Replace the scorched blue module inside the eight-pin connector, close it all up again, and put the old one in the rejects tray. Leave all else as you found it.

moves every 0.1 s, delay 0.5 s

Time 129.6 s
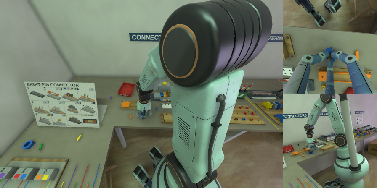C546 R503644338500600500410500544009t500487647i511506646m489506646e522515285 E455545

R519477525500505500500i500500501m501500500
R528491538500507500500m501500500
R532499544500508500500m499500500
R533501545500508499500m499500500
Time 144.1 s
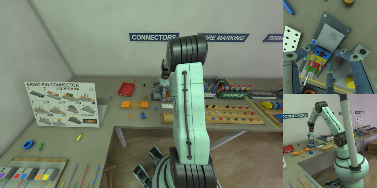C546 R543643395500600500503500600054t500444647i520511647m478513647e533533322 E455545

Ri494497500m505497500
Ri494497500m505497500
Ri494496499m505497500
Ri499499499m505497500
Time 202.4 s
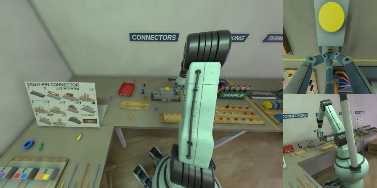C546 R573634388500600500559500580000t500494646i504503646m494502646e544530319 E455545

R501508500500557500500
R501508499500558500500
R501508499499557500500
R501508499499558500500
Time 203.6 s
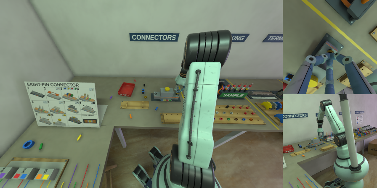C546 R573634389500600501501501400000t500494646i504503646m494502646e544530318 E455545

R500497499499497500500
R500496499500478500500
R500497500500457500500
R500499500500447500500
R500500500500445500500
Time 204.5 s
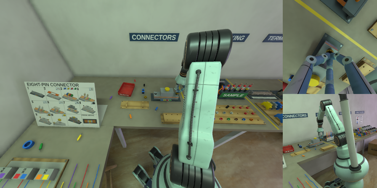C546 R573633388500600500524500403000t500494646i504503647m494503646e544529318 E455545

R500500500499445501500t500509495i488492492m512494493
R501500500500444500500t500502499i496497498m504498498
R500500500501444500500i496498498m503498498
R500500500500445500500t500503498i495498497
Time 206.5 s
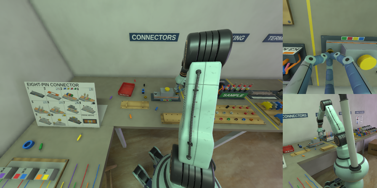C546 R573633388500600500405500530000t500492647i505504647m492503647e544529318 E455545

R500507500500467500500
R500512500500492500500
R500510500500521500500i496498498
R500509500500544500500t500511495i486492492m513493492
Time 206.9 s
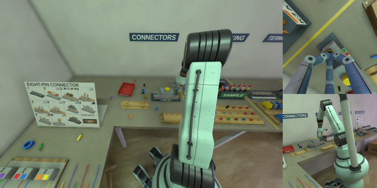C546 R573633388500600500409500459000t500492646i505504647m492503647e544529318 E455545

R500509500500555500500t500519489i477487483m522488483
R500509500500557500500t500522487i473485479m526485480
R500509500499557500500m526486480
R500509501499556501500i474484479
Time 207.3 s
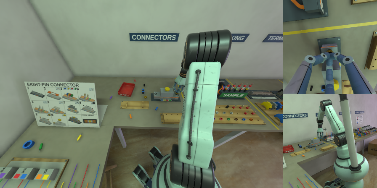C546 R573634388500600500438500421000t500492646i505504646m492503646e544530318 E455545

R500509501500558501500
R500509501500558500500
R500509501500557500500m526486480
R500508501500557500500t500521487
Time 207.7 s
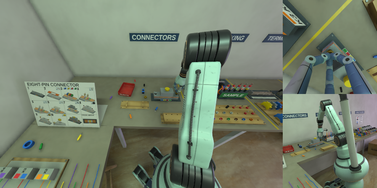C546 R573634388501600501402501482000t500494646i504504646m494502645e544529318 E455545

R500508501500558500500
R501508501500557500500
R501508501500557500500
R501508501500557500500
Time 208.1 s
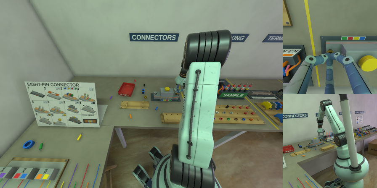C546 R573634389500600501420500561000t500494645i504504646m494503645e544530319 E455545

R501508500500557500500
R501508500500557500500
R501508500500556500500
R501508500500557500500
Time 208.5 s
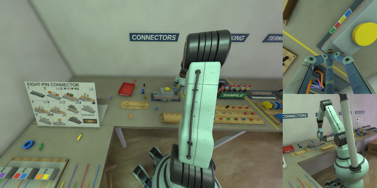C546 R573634388501600500491500600000t500494646i504503646m494502646e544530319 E455545

R501508500500557500500
R501508500500558500500
R501508500499557500500
R501508500499557500500
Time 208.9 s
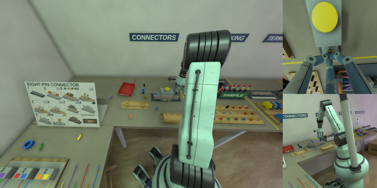C546 R573634388500600500568500573000t500494646i504503646m494502646e544530319 E455545

R501508499500556500500
R501508499500557499500
R501508499499557500500
R501508499499557500500
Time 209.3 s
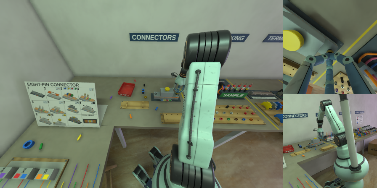C546 R573635389500600501600500499000t500494646i504503646m494502646e544530319 E455545

R500508499499558500500
R500508499499554500500
R500508499499534500500
R500508499499513500500
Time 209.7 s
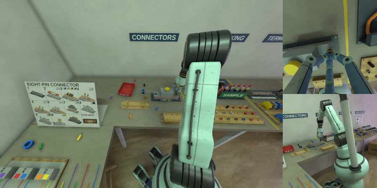C546 R573635389500600501567501426000t500494646i504503646m494502646e544530318 E455545

hold
hold
R500502499
R500496499499497500500
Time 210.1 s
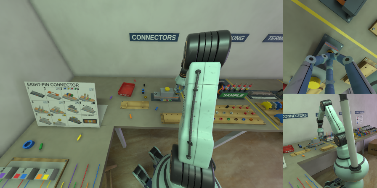C546 R573635389500600501492501400000t500494646i504503646m494502646e544530319 E455545

R500495500500478500500i474484479
R500497500500457500500t500521487
R500500500500447500500
R500500500500444501500
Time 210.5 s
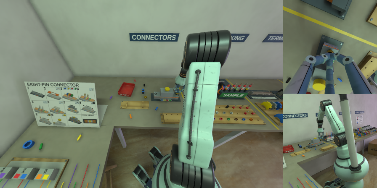C546 R573634388500600500481500402000t500494646i504503646m494502646e544530318 E455545

R500500500500444501500
R500500500500445500500
R500500500500444500500
R500500500500444500500t500515491i480487485m520489486
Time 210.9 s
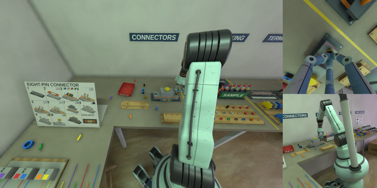C546 R573633388500600500533500406000t500494646i504504646m494503646e544529318 E455545

R500500500500445500500t500509495i488492492m512494493
R500500500500444500500t500502499i496497498m504498498
R500500500500444500500m504498498
R500500500500445500500
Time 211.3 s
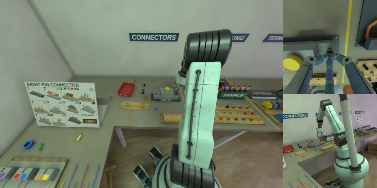C546 R573633388500600500588500453000t500494646i504504646m494503646e544529318 E455545

R500500500499445500500t500503498i495497497
R500500500499445500500
R500500500500445501500
R500500500500445501500m504498497
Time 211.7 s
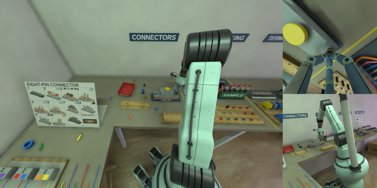C546 R573633388500600501590499543000t500492647i505504647m492503647e544529317 E455545

R500500500500444500500
R500500500500444500500
R500500500500444500500
R500500500500444500500
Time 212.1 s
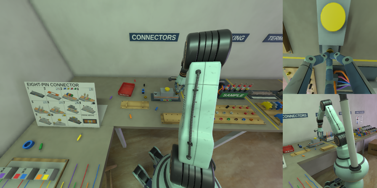C546 R573633388500600500530500595000t500492647i505504647m492503647e544529318 E455545

R500500500500445500500
R500500500500445500500
R500500500500444500500
R500500500500444500500i496498497
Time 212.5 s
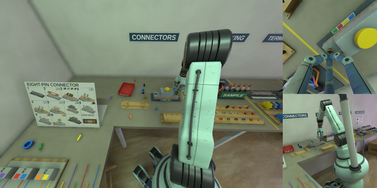C546 R573633388500600500458500591000t500492647i505504647m492503646e544529318 E455545

R500500500500445500500
R500500500500445500500
R500500500500445500500
R500502500500448500500
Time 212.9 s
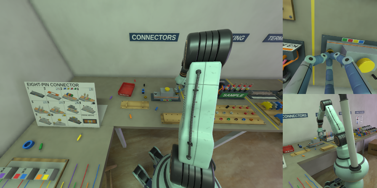C546 R573633388500600500402500520000t500492647i505504647m492503646e544529318 E455545

R500507500500467500500
R500512500500492500500
R500509500500521500500
R500509500500544500500t500510495i486491492m514492492
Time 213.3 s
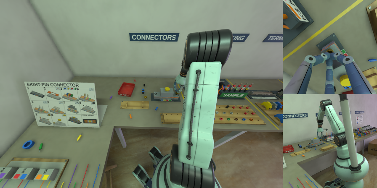C546 R573633388500600500419500441000t500492646i505504646m492503646e544529318 E455545

R500509500499554500500t500518490i477486484m523487484
R500509500499557500500t500521487i473484479m526485480
R500509500500557500500i474484479m526486480
R500509500500557500500
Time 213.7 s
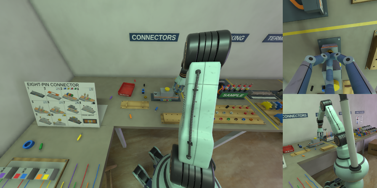C546 R573635389500600501435501424000t500493646i505505646m492503646e544530319 E455545

R500509500500558501500
R500509501499558501500t500521487i474483479m526486480
R500509501499557500500
R500509501500557500500
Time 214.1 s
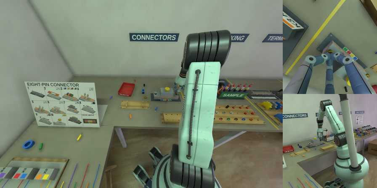C546 R573635389501600500400501492000t500494646i504504646m494502645e544530319 E455545

R500509500500556500500
R501509500500557500500
R501509500500558500500
R501509500500558500500
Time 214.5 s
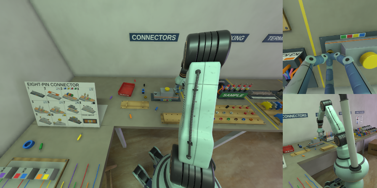C546 R573635389500600500435500576000t500494646i504504646m494502646e544530319 E455545

R501509500500556500500
R501508500500557500500
R501508500500557500500
R501508500499557500500
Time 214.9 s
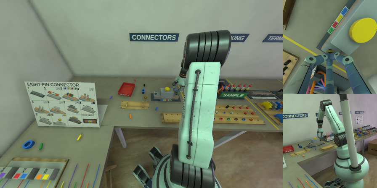C546 R573635388500600500502500600000t500494646i504503646m494502646e544530319 E455545

R501508500499557500500
R501508500500557500500
R501508500500557500500
R501508500499557500500
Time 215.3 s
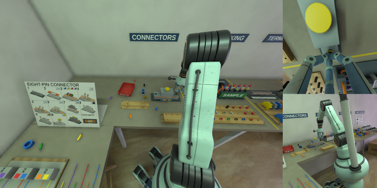C546 R573635389500600501575499566000t500494646i504503646m494502646e544530319 E455545

R501508500499557500500
R500508499500557499500
R500508499500557499500
R500508500499557500500
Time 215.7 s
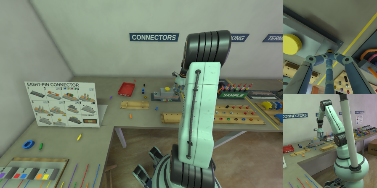C546 R573635389500600501599500489000t500494646i504503646m494502646e544530319 E455545

R500508500499558500500
R500508499499553500500
R500508499500534500500
R500508500499513500500
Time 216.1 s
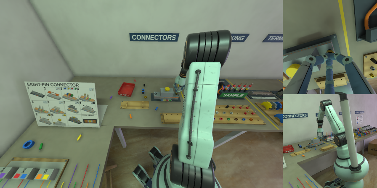C546 R573635389500600501559501419000t500494646i504503646m494502646e544530319 E455545

hold
hold
R500502499500501501500
R500496499500498501500
